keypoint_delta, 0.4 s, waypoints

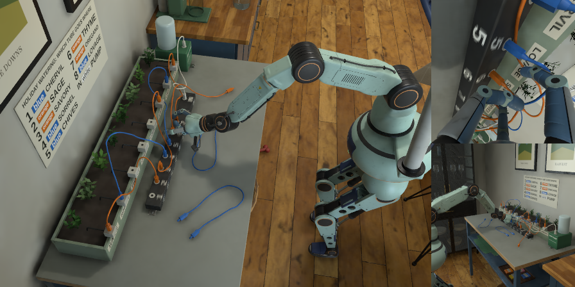R -161 1191 1058, -82 49 31, -47 -87 13, 59, tips 0 26 109, 37 21 146, -39 22 146. Base. Camera 2072, 0 77 64, 100 -1 0

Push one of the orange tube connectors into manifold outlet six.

R520485493502504499498496501t500500499i502501500m500500500 B500500500
